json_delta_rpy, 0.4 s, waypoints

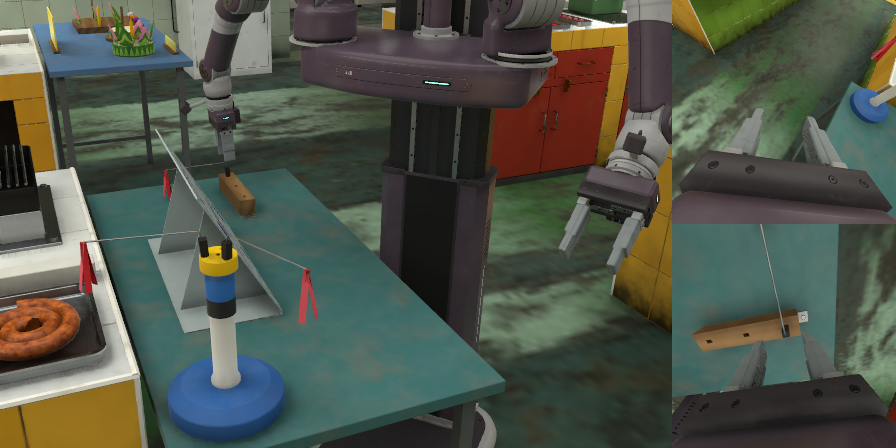R -204 -595 108, -5 6 -100, -68 -73 -1, 52. L 419 379 309, 74 -20 -64, -26 -97 1, 56. Base. Camera 1381 435 766, -83 -37 -42, -41 91 1

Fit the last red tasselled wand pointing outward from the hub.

{"right": {"position": {"x": -2.1, "y": -2.0, "z": -51.1}}, "left": {"position": {"x": 0.0, "y": -0.2, "z": 0.1}}, "base": {"forward": 0.2, "left": 0.0, "turn_left": 0.0}}
